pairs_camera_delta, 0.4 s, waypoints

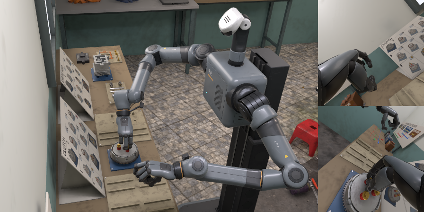R -143 181 1634, -3 86 51, 13 51 -85, 3, tips 17 38 123, 24 56 124, 6 59 125, -13 41 58. L -69 276 1308, -68 63 37, 73 54 42, 13, tips 17 -26 108, 26 -67 110, 6 -44 75, -13 -40 67. Base. Camera 1154, 4 -83 -55

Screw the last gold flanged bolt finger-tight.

R: position x=+2 y=+2 z=-1 rotation rx=-1.5 ry=+33.6 rz=+21.4 grip=-3 thumb thumb_x=+2 thumb_y=+17 thumb_z=-7 index index_x=-1 index_y=-9 index_z=-4 middle middle_x=+0 middle_y=-12 middle_z=-5 ring ring_x=+0 ring_y=+1 ring_z=-1 | L: position x=-1 y=+0 z=+0 rotation rx=+0.0 ry=+0.0 rz=-0.1 thumb thumb_x=+0 thumb_y=+0 thumb_z=+0 index index_x=+0 index_y=+0 index_z=+0 middle middle_x=+0 middle_y=+0 middle_z=+0 ring ring_x=+0 ring_y=+0 ring_z=-1 | base forward=+0 left=+0 turn_left=+0.0
